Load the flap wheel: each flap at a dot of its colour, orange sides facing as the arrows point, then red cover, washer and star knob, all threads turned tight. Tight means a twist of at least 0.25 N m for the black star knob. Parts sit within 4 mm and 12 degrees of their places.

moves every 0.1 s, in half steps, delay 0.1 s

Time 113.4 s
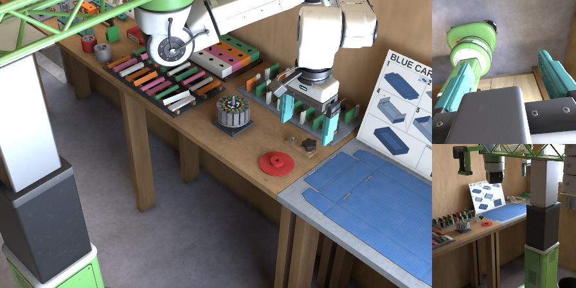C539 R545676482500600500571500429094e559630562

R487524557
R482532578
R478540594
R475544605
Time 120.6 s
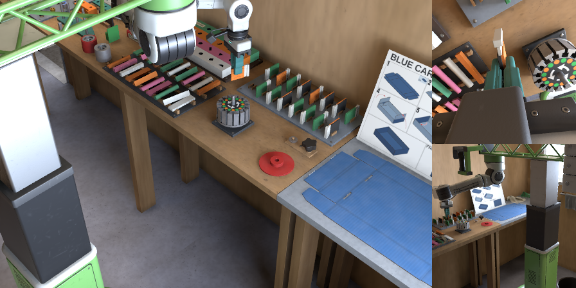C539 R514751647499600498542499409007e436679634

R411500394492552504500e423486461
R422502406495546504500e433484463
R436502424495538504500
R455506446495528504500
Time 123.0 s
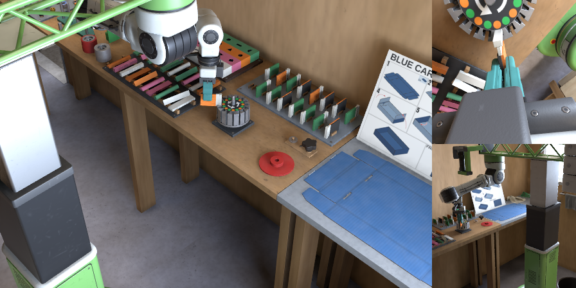C539 R492757621495600496496496400007e415677622

R496530499507498493500
R497538500507500493500
R497538500
R497534500
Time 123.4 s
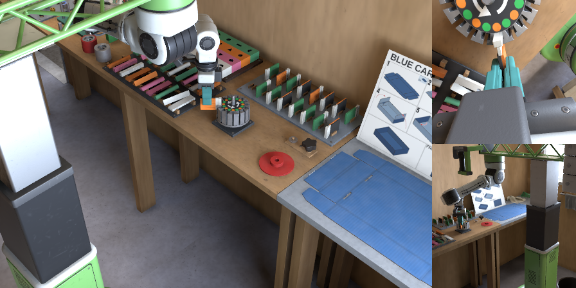C539 R492762621500600499496499400007e412681619

R497526500502498501511
hold
R497510500
hold
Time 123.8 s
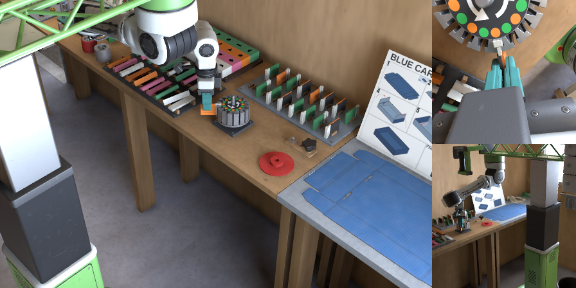C539 R492766621500600500496500400007e412684618

hold
hold
R501496498
R501480498
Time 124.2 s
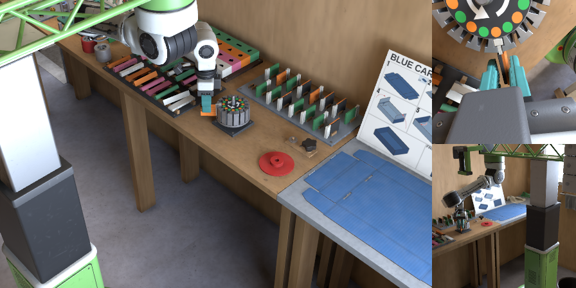C539 R491767621500600500497500400018e412684618

R503462502500500500506
R510458510500494500500
R525466520500488500500
R550482537500476500500e545504534
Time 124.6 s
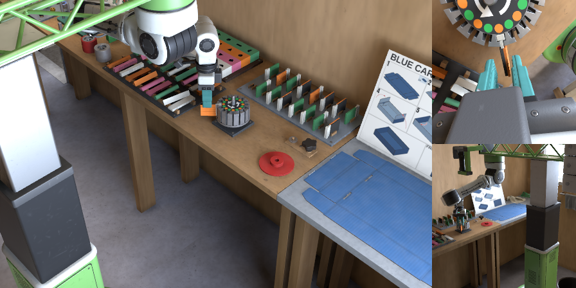C539 R492761622500600500498500400024e412681619

R570494554500466500500e565514543
R592498571500456500500e586524548
R606498582500448500500e600528548
R611500585500446500500e610524545
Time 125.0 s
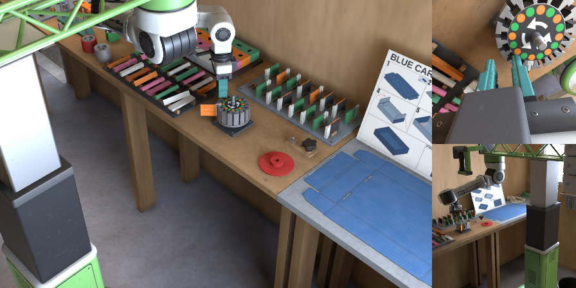C539 R506758633500600500522500402024e425683628

R610504584501446498500e610520538
R597516578501452498500e601520527
R582530565501460498500e589522516
R558534546503472500500
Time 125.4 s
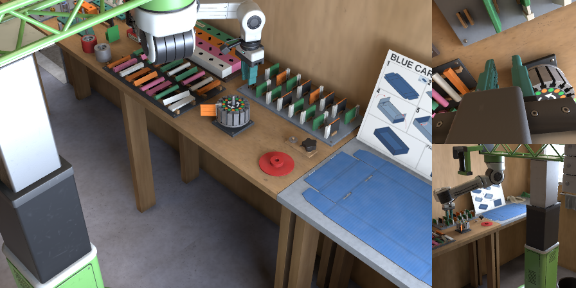C539 R528760650500600499556500417024e448688636

R534530529503482500500
R514516515
R504504505
hold
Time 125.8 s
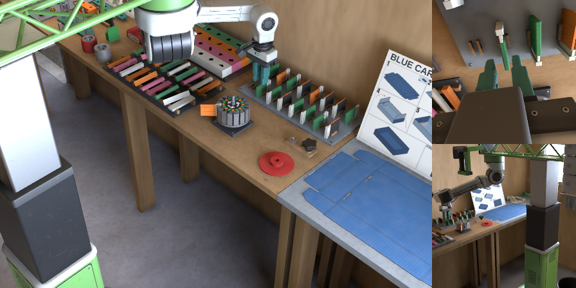C539 R537766657500600500568500427024e458692637

hold
hold
R501522498
R501542498
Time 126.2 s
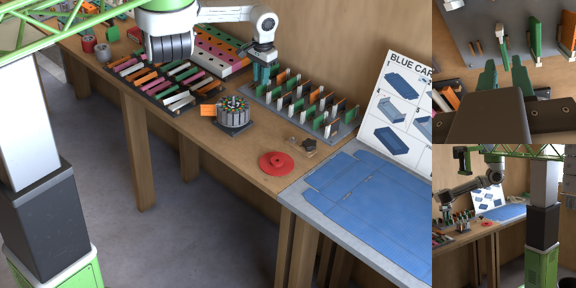C539 R537766657500600500568500427024e458692637

R501542498
R500526500500500500476
R500512500
hold
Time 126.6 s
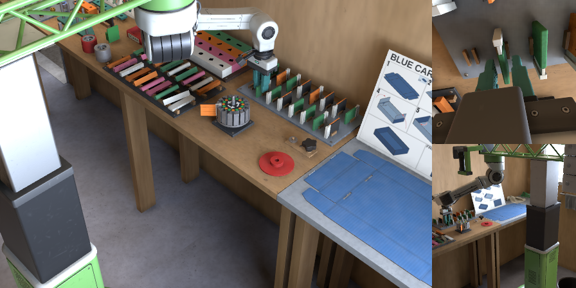C539 R537774657500600500568500427024e460696635

hold
hold
hold
hold
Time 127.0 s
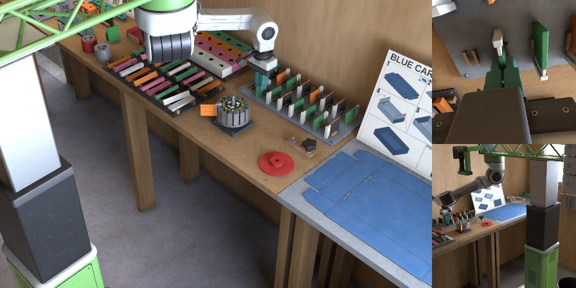C539 R537774657500600500568500427008e460696635

hold
R498496499
R498482499
R498460496500498500500
R490428483500496500500e478462511
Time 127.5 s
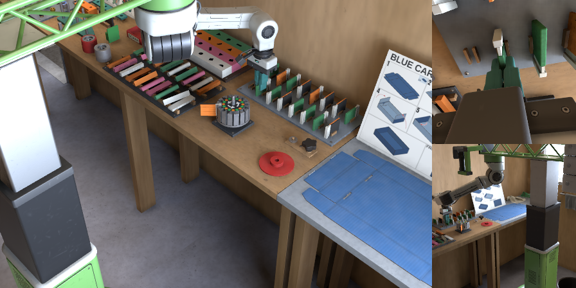C539 R537771657500600500568500427007e459695635

R479402463497492500500e463452511
R464390440497488500500e447450507
R450392418496484499500
R439404399494480501500
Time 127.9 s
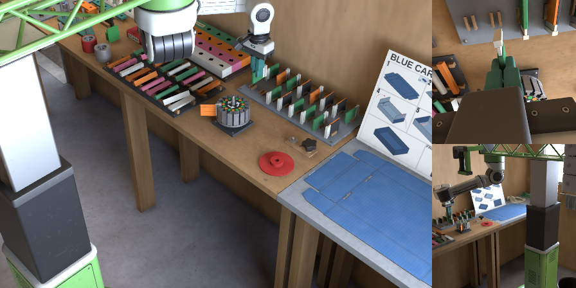C539 R532751647500600500573499431007e451687637

R431424386493476500500e428484481
R427458381493476500500e426500473
R426488382493476500500e429518465
R431518386493478500500e435536457
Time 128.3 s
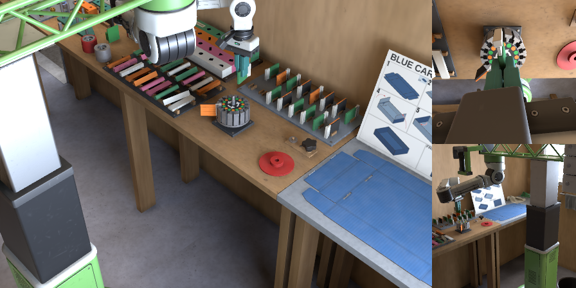C539 R517738624502600496583497444007e436683633

R437538395493478500500e441544452
R451556417493482500500
R465564439496488499500
R479552463497494500500
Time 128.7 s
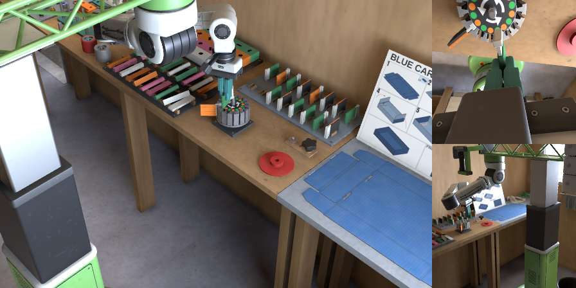C539 R506747605503600492590494457007e423691623

R491534481
R498524496500498500500
R498518499
R498510503
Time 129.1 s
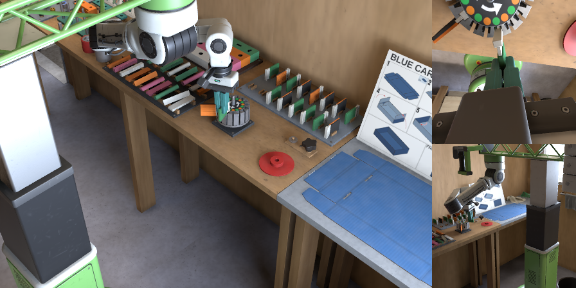C539 R504754601503600492591494459007e420697619

R498504506
R499504509
R498506510
R498508503503500502500
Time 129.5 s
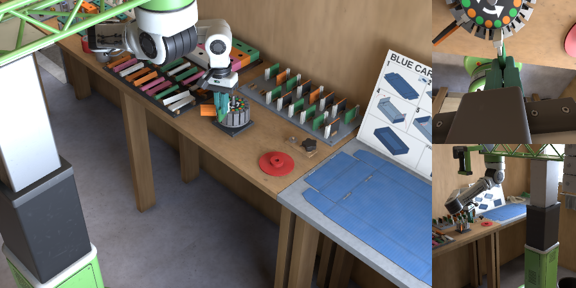C539 R503755602504600492591493458007e419697618

R501512498507498505500
R501512498
R500508500
R499500502500500500500
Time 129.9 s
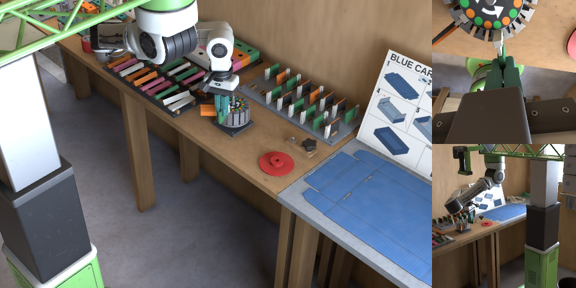C539 R504757601502600494591496459007e421698619

R499500502
hold
R500508500503500502500
R500520500508500503500
R500532500509500504500
